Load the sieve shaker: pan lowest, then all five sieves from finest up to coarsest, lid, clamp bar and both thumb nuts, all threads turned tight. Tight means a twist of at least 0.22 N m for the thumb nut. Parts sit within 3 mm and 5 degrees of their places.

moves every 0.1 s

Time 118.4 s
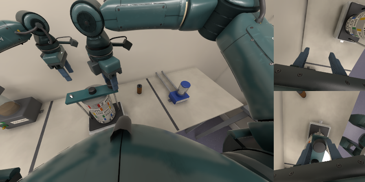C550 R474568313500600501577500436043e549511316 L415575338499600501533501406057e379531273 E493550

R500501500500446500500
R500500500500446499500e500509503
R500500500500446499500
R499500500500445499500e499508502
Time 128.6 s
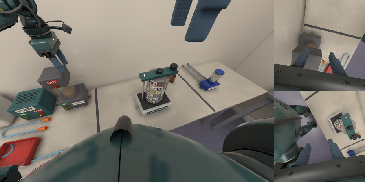C550 R516511286500600500496500600050e587471270 L415562338500600501533501406057e381527275 E493550

B493524500
B494521500
B495518500
B496514500
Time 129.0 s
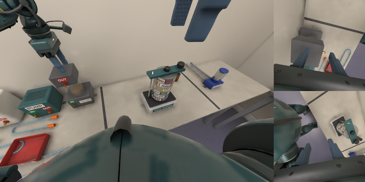C550 R516511286500600500496500600050e587472270 L415562338500600501533501406057e381527275 E493550

B497511500
B498507500
B499504500
hold
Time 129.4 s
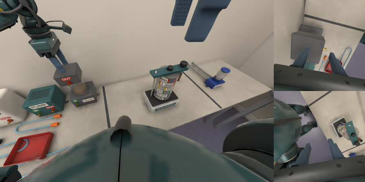C550 R516511286500600500496500600050e587471270 L415562338500600501533501406057e381527275 E493550

hold
hold
L491501495
L480503488500499500500
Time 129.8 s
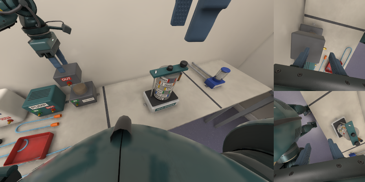C550 R516511286499600500496500600050e587471270 L414562337499600501533501406057e379527273 E493550

L467506480500498500500
L459509475500498500500
L456513473500498499500
L457517473499498499500
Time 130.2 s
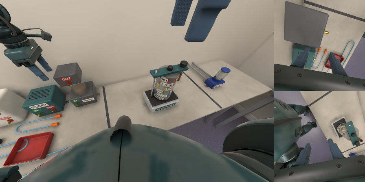C550 R516511286499600500496500600050e587472270 L399565329499600501536501407057e371530259 E493550

L459521474499498500500
L460525474500498500500
L461527474
L461528475500499500500
